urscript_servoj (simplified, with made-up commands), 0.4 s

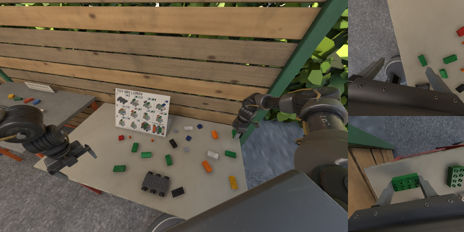R joints 85 63 -122 74 -55 7 46, 459 -601 50, 0 0 -100, -84 54 0, 63. L joints 110 38 -128 115 -61 4 -166, 473 295 190, 0 0 -100, 52 -85 0, 110. Torso joints 792. Base. Camera 128 -28 712, 68 -24 -70, -33 -94 0
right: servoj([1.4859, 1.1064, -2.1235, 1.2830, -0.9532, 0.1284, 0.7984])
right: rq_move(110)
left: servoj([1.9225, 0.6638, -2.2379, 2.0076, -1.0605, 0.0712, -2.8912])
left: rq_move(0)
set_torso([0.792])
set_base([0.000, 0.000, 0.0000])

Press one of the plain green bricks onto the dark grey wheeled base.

right: servoj([1.5728, 1.1066, -2.1474, 1.6693, -1.0026, -0.0525, 0.5833])
right: rq_move(134)
left: servoj([1.9287, 0.6641, -2.2362, 2.0099, -1.0639, 0.0765, -2.8893])
set_torso([0.790])
